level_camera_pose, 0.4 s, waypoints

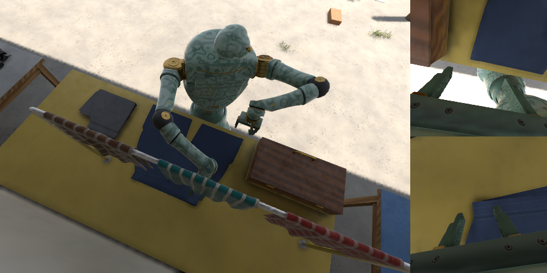R 20 997 101, -21 82 -53, -93 0 38, 54. L 279 906 446, 1 100 0, -92 1 38, 93. Base. Camera 1073, 6 92 40, 100 -6 0
R505749275479582447407500538054 L570726362501600500408501538093 B500500500

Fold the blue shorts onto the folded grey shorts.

R504752273 L570739359500600500408500538063
